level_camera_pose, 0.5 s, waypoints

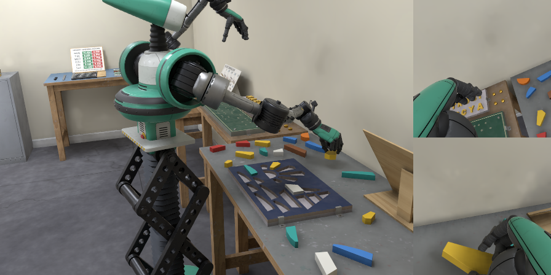R 488 611 1566, 18 96 22, 85 -4 -53, 17, tips 15 24 124, 16 69 125, 6 43 68, -10 41 61, -21 40 55. L 121 164 1856, 0 100 0, -88 0 -48, 96, tips 15 12 123, 21 -106 124, 4 -106 125, -13 -107 122, -28 -104 102. Base. Camera 1522, -2 32 95, 100 5 0
R622653642518596522585496447017t500500500i500500500m500500500r500500500l500500500 L530541714500600500412500452096t500500500i500500500m500500500r500500500l500500500 B500500500

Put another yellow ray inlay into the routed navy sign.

R607651632500596528599497512003t500505499i501494499m500501498r500501499l500500499
